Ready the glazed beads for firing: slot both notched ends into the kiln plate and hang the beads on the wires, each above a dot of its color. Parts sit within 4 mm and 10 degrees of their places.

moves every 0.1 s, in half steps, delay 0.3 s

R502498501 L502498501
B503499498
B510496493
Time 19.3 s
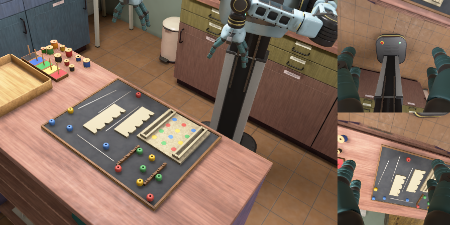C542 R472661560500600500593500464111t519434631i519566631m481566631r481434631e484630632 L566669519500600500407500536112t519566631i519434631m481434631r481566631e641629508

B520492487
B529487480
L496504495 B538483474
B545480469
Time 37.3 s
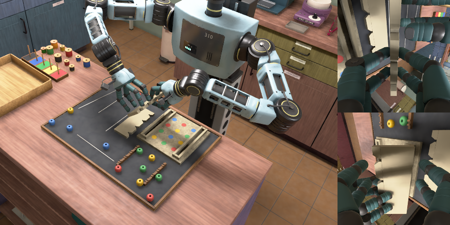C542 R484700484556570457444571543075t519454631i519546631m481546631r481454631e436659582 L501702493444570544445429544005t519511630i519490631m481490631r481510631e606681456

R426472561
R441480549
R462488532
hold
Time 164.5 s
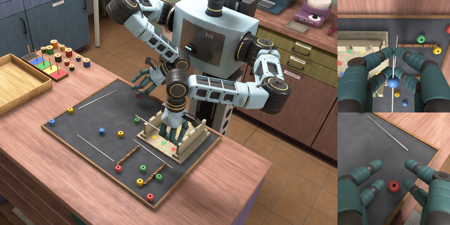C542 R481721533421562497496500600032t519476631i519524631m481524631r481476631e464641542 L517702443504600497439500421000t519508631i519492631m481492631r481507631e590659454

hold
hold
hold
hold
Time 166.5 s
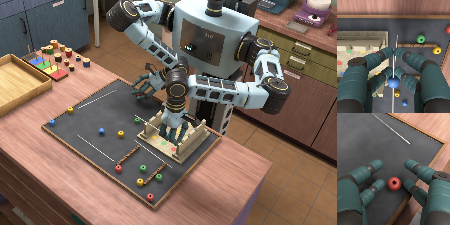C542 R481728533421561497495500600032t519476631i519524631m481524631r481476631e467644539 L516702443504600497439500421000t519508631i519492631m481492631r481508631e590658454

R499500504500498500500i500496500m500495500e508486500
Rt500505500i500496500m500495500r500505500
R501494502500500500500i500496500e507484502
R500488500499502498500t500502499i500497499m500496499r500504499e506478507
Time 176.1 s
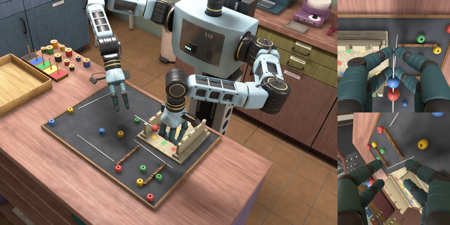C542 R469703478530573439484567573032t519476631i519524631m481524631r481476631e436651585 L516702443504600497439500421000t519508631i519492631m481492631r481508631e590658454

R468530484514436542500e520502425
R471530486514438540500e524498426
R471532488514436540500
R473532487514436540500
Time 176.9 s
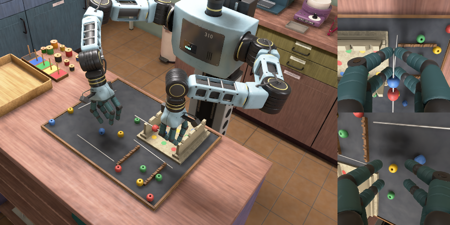C542 R459714473524594476414532541032t519476631i519524631m481524631r481476631e443653563 L516702443504600497439500421000t519508631i519492631m481492631r481508631e590658454

R479530494510446535500
R484524496508458529500
R489518499506470521500
R494510500503482512500
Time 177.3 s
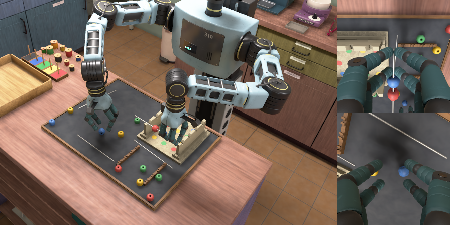C542 R454720472508599490401509510032t519476631i519524631m481524631r481476631e448654554 L516702443504600497439500421000t519508631i519492631m481492631r481508631e590658454

R497504503502492506500
R499500502
hold
Lm500505498r500494497
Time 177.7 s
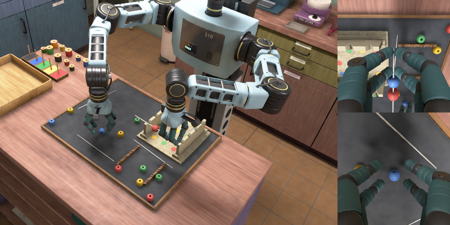C542 R452723471501600493400500496032t519476631i519524631m481524631r481476631e450655551 L516702443504600497439500421000t519508631i519492631m481492631r481508631e590658454

hold
R501502504
R501506504
R501514502
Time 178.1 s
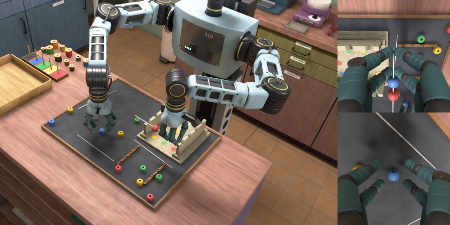C542 R452723471500600493400500496032t519476631i519524631m481524631r481476631e451654551 L516702443504600497439500421000t519508631i519492631m481492631r481507631e590658454

R501522502
R501528502
R501530502
R501526502
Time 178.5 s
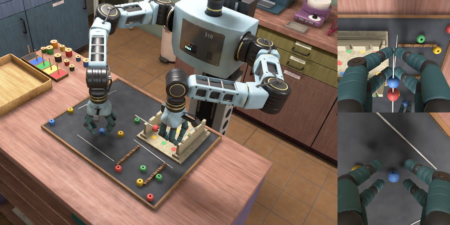C542 R452725471500600493400500496032t519476631i519524631m481524631r481476631e451655551 L516702443504600497439500421000t519508631i519492631m481492631r481507631e590658454

R502518501
R502510501
hold
hold
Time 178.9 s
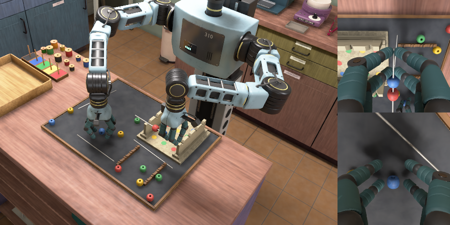C542 R452729471500600494400500496032t519476631i519524631m481524631r481476631e451658550 L516702443504600497439500421000t519508631i519492631m481492631r481507631e590658454

hold
hold
R501498504t500505500i500495500m500495500r500505500
hold
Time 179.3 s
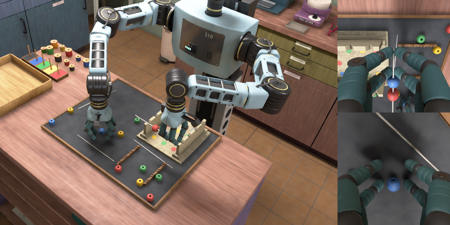C542 R452730471500600493400500496032t519476631i519524631m481524631r481476631e451658550 L516702443504600497439500421000t519508631i519492631m481492631r481507631e590658454

Rt500505500i500495500m500495500r500505500
Rr500502500
Rt500504499i500494498m500494498r500506498
Rt500503500i500497500m500497500r500503500
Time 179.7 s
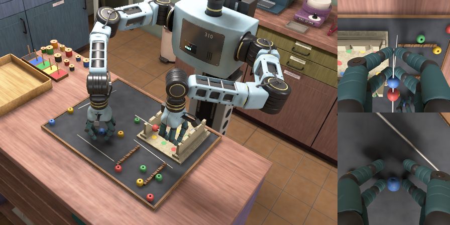C542 R452730471500600493400500496023t519480631i519520631m481520631r481480631e451658550 L516702443504600497439500421000t519508631i519492631m481492631r481507631e590658454

Rt500503500i500496499m500495499r500505499
Rt500504499i500493498m500491497r500509497
R501496504t500504498i500493497m500490496r500510496
R501490504t500499500i500502501m500499500r500501500
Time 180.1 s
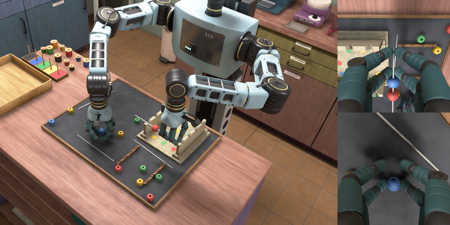C542 R452730471500600493400500496015t519484631i519516630m481518631r481482631e451658550 L516702443504600497439500421000t519508631i519492631m481492631r481507631e590658454

R501482504498500501500t500497501
R501474502494500500500
R499470504483500499500m500498500r500502500
R500472506470500498500m500497500r500503500
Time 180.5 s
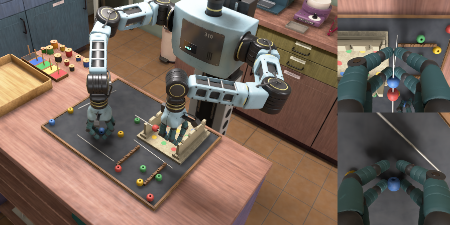C542 R452729471500600493400500496012t519485630i519514630m481518631r481482631e450657550 L516702443504600497439500421000t519508631i519492631m481492631r481507631e590658454

R499480511456500498500
R500488515443500498500e447494597
R501492516434500496500m500497499r500504499e449502609
R501494516430500496500m500496499e456512611
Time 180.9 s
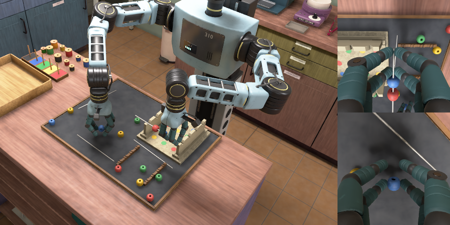C542 R452725471500598479400500496015t519484631i519516631m481518632r481482632e445655558 L516702443504600497439500421000t519508631i519492631m481492631r481507631e590658454

R501496516430500496500
R503498516430500496500r500504498
R505502517430498496500
R507502517428498496500m500496498r500505498
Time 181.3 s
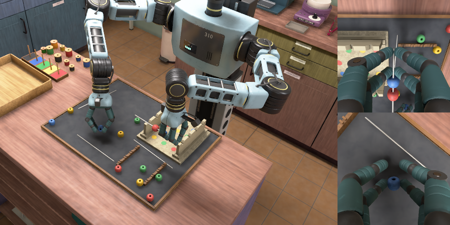C542 R451723473501582443400499497016t519484631i519516631m481518632r481482632e437656576 L516702443504600497439500421000t519508631i519492631m481492631r481507631e590658454

R507504517434498496500m500495498
R505504515445498497500e513624573
R503506512453498497500e527630565
R499508511458500500500m500495498e542636558
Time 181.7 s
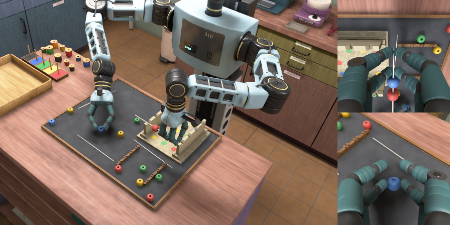C542 R452723474503554416400500496016t519484631i519516631m481518631r481483631e435669592 L516702443504600497439500421000t519508631i519492631m481492631r481507631e590658454

R495512510465502500500r500505498e553632551
R491516511471504500500m500494498e556612540
R490520509479504500500r500506498e544578522
R491520505e530548510
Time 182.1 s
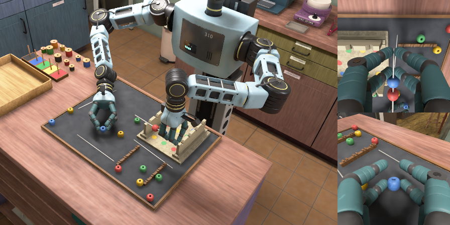C542 R453723475506533406400501494016t519484631i519516631m481517631r481483631e438685600 L516702443504600497439500421000t519508631i519492631m481492631r481507631e590658454

R496518501e517528501
R500512500e510518497
Re506510498
hold
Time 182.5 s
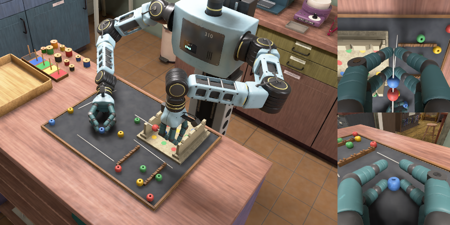C542 R452726476505523403400500495016t519484631i519516631m481517631r481483631e445699605 L516702443504600497439500421000t519508631i519492631m481492631r481507631e590658454

Rm500493498r500507498
hold
hold
Rt500497500i500504500m500496498r500504498
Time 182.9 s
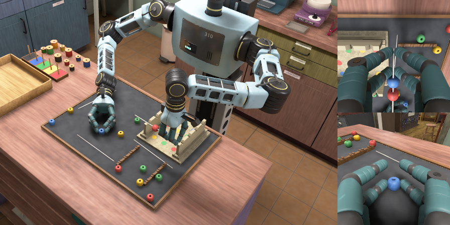C542 R452727476504523403400500496016t519484631i519516631m481517631r481483631e446701605 L516702443504600497439500421000t519508631i519492631m481492631r481507631e590658454

Rt500490500i500510500m500505499r500496499
Ri500510500m500506499r500494499
Rm500507499r500493499
Rm500506500r500494500
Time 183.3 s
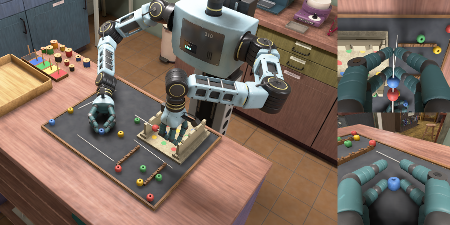C542 R452727476504523403400500496023t519480631i519519631m481518631r481482631e447701605 L516702443504600497439500421000t519508631i519492631m481492631r481507631e590658454

Rm500504501r500496501
hold
hold
hold
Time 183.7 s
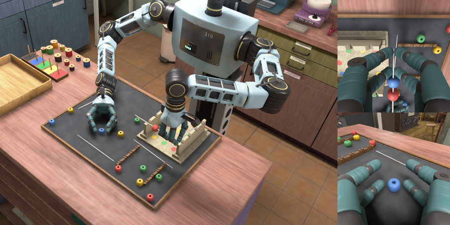C542 R452727476504523403400500496036t519474631i519526631m481525630r481476630e446701605 L516702443504600497439500421000t519508631i519492631m481492631r481507631e590658454

R501496502
R501492502
R502486499504500501500
R502480499511500501500e483476491
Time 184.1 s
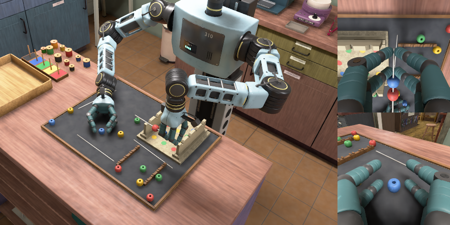C542 R452727476504523403400500496036t519474631i519526631m481526631r481474631e446701605 L516702443504600497439500421000t519508631i519492631m481492631r481507631e590658454

R501476496523500501500e472456481
R502474493536500502500e464442469
R504474491546500501500e462432455
R504478493553500503500e468438447
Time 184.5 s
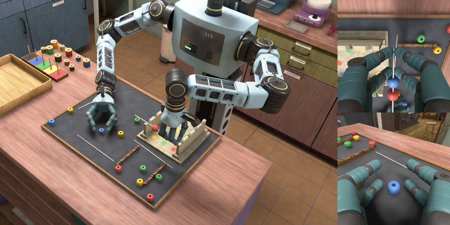C542 R452725476504526403400500496036t519474631i519527631m481526631r481474631e445699605 L516702443504600497439500421000t519508631i519492631m481492631r481507631e590658454

R503482495549498502500 Lt500496498m500506497r500495498
R505486496540498501500
R503492497525498501500
hold
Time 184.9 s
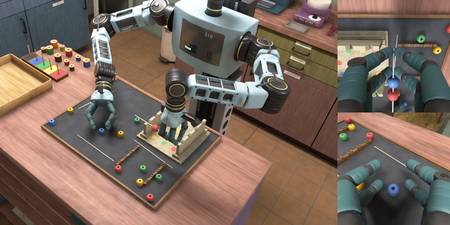C542 R452722474503553415400500496036t519474631i519527631m481526631r481474631e439688597 L516702443504600497439500421000t519508631i519492631m481492631r481507631e590658454

hold
hold
hold
R502498501
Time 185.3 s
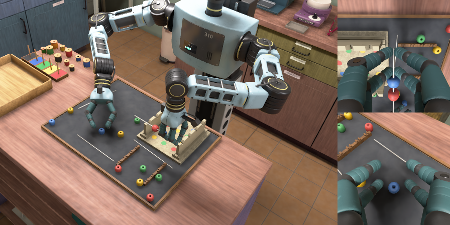C542 R452721474504562422400500495036t519474631i519527631m481526631r481474631e438685593 L516702443504600497439500421000t519508630i519492631m481492630r481508631e590658454

hold
hold
Rt500502500i500498500m500498500r500502500
Rt500503500i500495499m500495499r500505499
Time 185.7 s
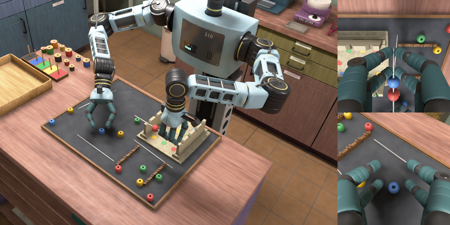C542 R452721474504562422400500495036t519474631i519527631m481526631r481474631e438685593 L516702443504600497439500421000t519508630i519492631m481492630r481508631e590658454

R501498504t500501500i500498500m500498500r500501500
Rt500502499i500496499m500496499r500504499
Rt500500501i500501500m500501500r500499500
Rt500500501
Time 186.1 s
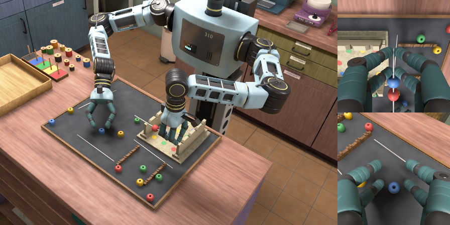C542 R452721474504562421400500495032t519476631i519524631m481524631r481476631e438685593 L516702443504600497439500421000t519508630i519492631m481492630r481508631e590658454

R501500502r500498501
R501500504i500501501
hold
hold
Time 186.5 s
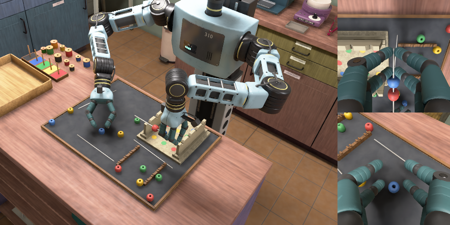C542 R452721474504562421400500495031t519476631i519524630m481524631r481476631e438685593 L516702443504600497439500421000t519508630i519492631m481492630r481508631e590658454

hold
hold
hold
hold
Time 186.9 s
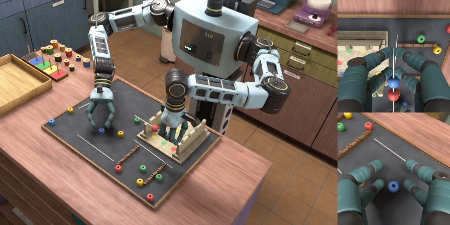C542 R452721475504562421400500495032t519476631i519525631m481524631r481475631e438685594 L516702443504600497439500421000t519508630i519492631m481492630r481508631e590658454

hold
hold
hold
hold
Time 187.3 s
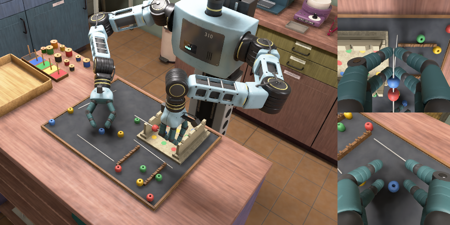C542 R452721475504562421400500495032t519476631i519525631m481524631r481475631e438685594 L516702443504600497439500421000t519508630i519492631m481492630r481508631e590658454

hold
hold
hold
hold
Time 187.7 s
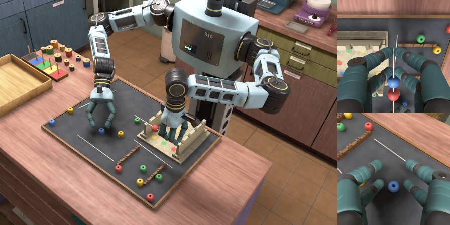C542 R452721475504562421400500495032t519476631i519525631m481524631r481475631e438685594 L516702443504600497439500421000t519508630i519492631m481492630r481508631e590658454

hold
hold
hold
hold
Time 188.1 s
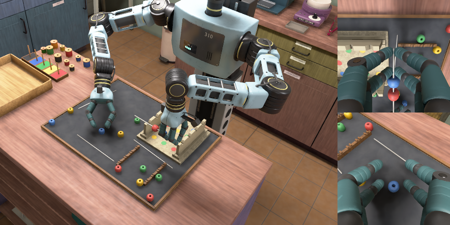C542 R452721475504562421400500495032t519476631i519525631m481524631r481475631e438685594 L516702443504600497439500421000t519508630i519492631m481492630r481508631e590658454

hold
R502506501 Lt500497499i500507497m500505498
R502514501
R502526501
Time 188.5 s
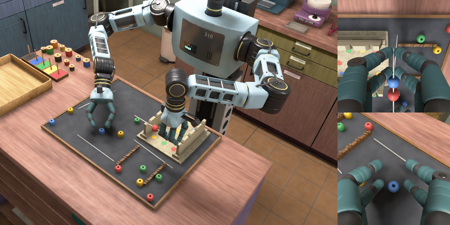C542 R452721475504562421400500495032t519476631i519525631m481524631r481475631e438685594 L516702443504600497439500421000t519508630i519492631m481492630r481508631e590658454

R501532502
R501530502
R502522501
R502512501
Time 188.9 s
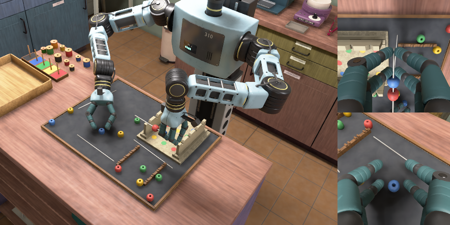C542 R452725475504562421400500495032t519476631i519525631m481524631r481475631e438687594 L516702443504600497439500421000t519508631i519492631m481492630r481508631e590658454

hold
hold
hold
hold
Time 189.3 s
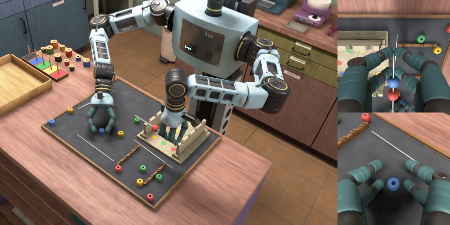C542 R452728475504562421400500495032t519476631i519525631m481524631r481475631e439688594 L516702443504600497439500421000t519508631i519492631m481492630r481508631e590658454

Rt500506500i500494500m500496501r500506500
hold
Rt500506500i500494500m500496501r500506500
R502496501i500495500m500495500r500505500
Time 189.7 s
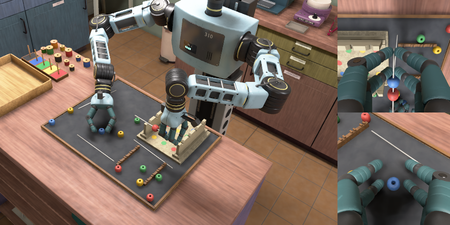C542 R452728475504562421400500495030t519477632i519524631m481524631r481476631e439688594 L516702443504600497439500421000t519508631i519492631m481492630r481508631e590658454

R502492501t500504498i500495498m500494498r500505498
R502486501499502498500t500501500i500499500m500498500r500501500
R502480501500504494500i500499500m500497500r500501500
R504474501500508487500r500502500
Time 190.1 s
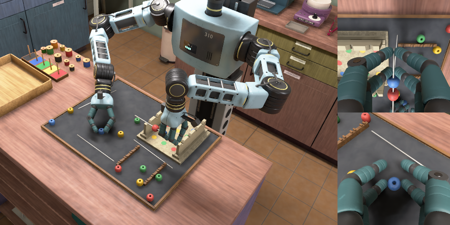C542 R452728475504562421400500495018t519483631i519518631m481519631r481482631e439688594 L516702443504600497439500421000t519508631i519492631m481492630r481508631e590658454

R506468500502516479500
R508464500504522470500m500497499
R513464500505530459500
R515468500504534449500m500496499r500503499
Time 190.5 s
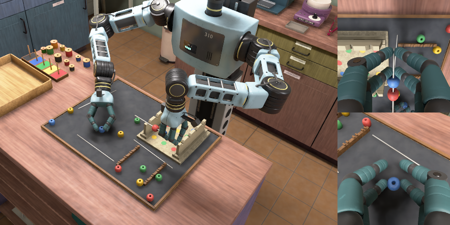C542 R452724475504562422400506500016t519484631i519516631m481518632r481482631e438687594 L516702443504600497439500421000t519508631i519492631m481492630r481508631e590658454

R516470499505538444500r500504499
R515474502504540443500
R517474501503542441500m500496499
R518476503505542440500r500505499
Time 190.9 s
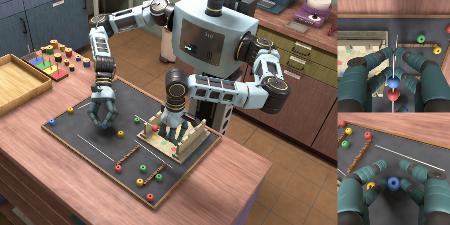C542 R454719474506563422405528516016t519484631i519516631m481517632r481482631e438687593 L516702443504600497439500421000t519508631i519492631m481492630r481508631e590658454

R520476503505542440500m500496498
R520478505505540440500
R522478504505540440500m500495498
R520478505503540441500
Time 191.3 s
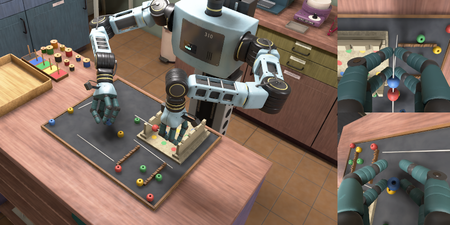C542 R457714474509562422431560540016t519484631i519516631m481517632r481483632e439689592 L516702443504600497439500421000t519508631i519492631m481492630r481508631e590658454

R522478504503542441500r500505498e503506497
R524480505505542440500
R524478505505542440500r500506498
R527480507506540442500
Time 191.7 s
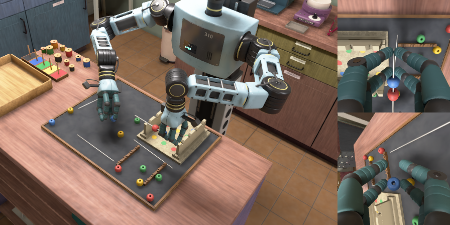C542 R460711475512561422461576553016t519484631i519516631m481517631r481483632e440690592 L516702443504600497439500421000t519508631i519492631m481492630r481508631e590658454

R530484504504538443500m500494498
R533486499505538446500
R532490495505532453500
R529492493503528462500r500506498
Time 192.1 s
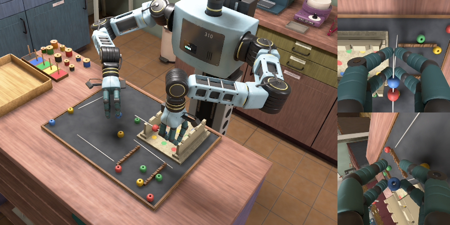C542 R464708476513559420502580560016t519484631i519516631m481517631r481483631e440692593 L516702443504600497439500421000t519508631i519492631m481492630r481508631e590658454

R525496493502520470500m500493499
R519498494500514479500
Rr500507498
Rm500493498
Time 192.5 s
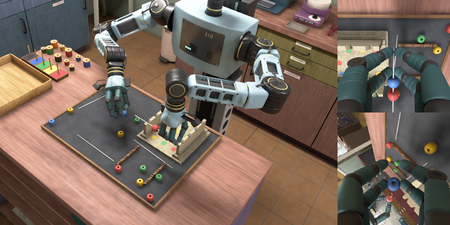C542 R469706475514557419535574558016t519484631i519516631m481517631r481483631e442695591 L516702443504600497439500421000t519508631i519492631m481492630r481508631e590658454

hold
R502500501500500500500
Rm500493497
Rm500492497
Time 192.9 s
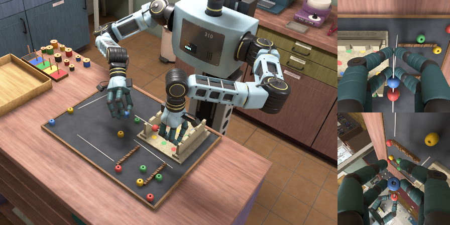C542 R470706474514556419542571557016t519484631i519516631m481517632r481483631e443697590 L516702443504600497439500421000t519508631i519492631m481492630r481508631e590658454

hold
hold
R505494503r500508497
R510492505m500492497
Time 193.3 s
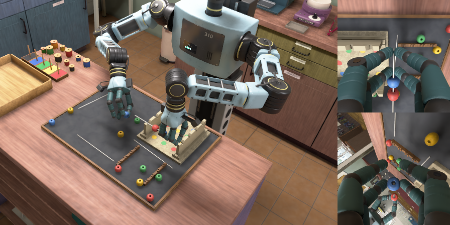C542 R470706474514556419542571557016t519484631i519516631m481517631r481483631e443697589 L516702443504600497439500421000t519508631i519492631m481492630r481508631e590658454

R517488508500502500500
R521486506
R524486503
R524490497r500508497
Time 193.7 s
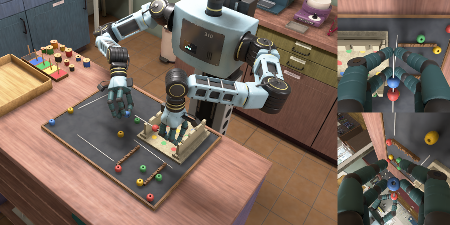C542 R472706474514556419542571557016t519484631i519516631m481517631r481483631e443697589 L516702443504600497439500421000t519508631i519492631m481492630r481508631e590658454

R522494491m500492497
R523498487r500509497
R527498484
R531498478
